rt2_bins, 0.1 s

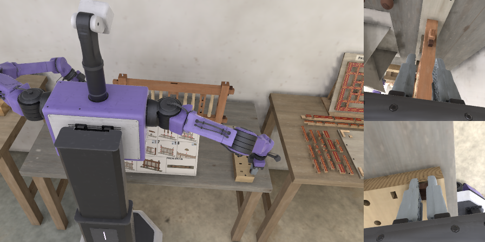R 179 -695 63, 0 -1 -100, -100 1 0, 13. L 495 187 250, -1 -64 -76, 100 -1 0, 28. Base. Camera -744 -264 1276, 72 -3 -69, 2 -100 7

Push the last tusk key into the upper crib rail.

0 128 128 133 128 128 128 255 128 128 128 128 128 128 180 128 128 128
